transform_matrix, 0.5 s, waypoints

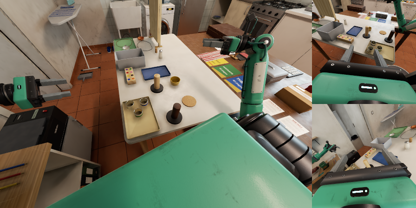R 481 -485 1102, 71 70 -7, 66 -70 -26, 110. L 548 149 1031, 15 -93 -32, -99 -12 -12, 64. Camera 119 -34 1320, 53 -28 -80, -46 -89 0
right matrix: 0.231 0.660 0.715 0.481 -0.139 -0.704 0.696 -0.485 0.963 -0.260 -0.071 1.102; gripper: 0.110
left matrix: -0.071 -0.986 0.149 0.548 -0.337 -0.116 -0.934 0.149 0.939 -0.116 -0.324 1.031; gripper: 0.064

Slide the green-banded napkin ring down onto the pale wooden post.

right matrix: 0.230 0.661 0.714 0.481 -0.139 -0.704 0.696 -0.485 0.963 -0.259 -0.070 1.102
left matrix: 0.039 -0.996 0.075 0.461 -0.775 -0.077 -0.628 -0.015 0.631 -0.034 -0.775 0.957
